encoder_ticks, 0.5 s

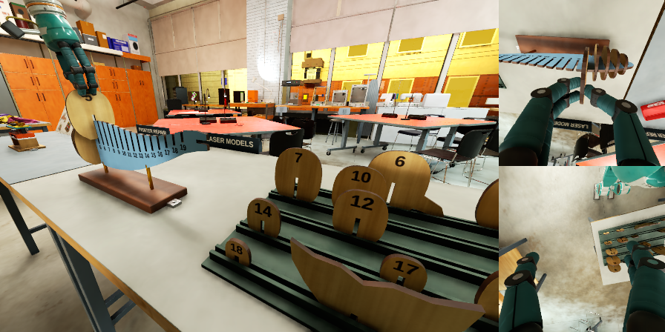R joints 19 147 19 88 -30 109 111, 292 -329 1333, 0 0 -100, 0 100 0, 126, tips 0 -75 146, 12 74 147, -12 74 147. L joints 91 121 -86 71 -64 88 70, 283 701 1087, 16 -6 -99, -18 98 -9, 0, tips 0 10 144, 12 -7 147, -12 -7 146. Torso joints 473. Base. Head 41 20. Camera 178 61 1066, 71 62 -34, 66 -75 0
2262,3718,2264,3046,1703,3288,3309,126,0,-75,146,12,74,147,-12,74,147,3078,3430,1065,2854,1325,3049,2848,0,0,10,144,12,-7,147,-12,-7,146,473,0,0,2048,2517,2276

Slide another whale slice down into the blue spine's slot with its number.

2261,3718,2265,3046,1703,3288,3309,126,0,-75,146,12,74,147,-12,74,147,3056,3434,1022,2881,1351,2985,2842,0,0,-13,131,12,13,136,-12,11,136,473,0,0,2048,2516,2276
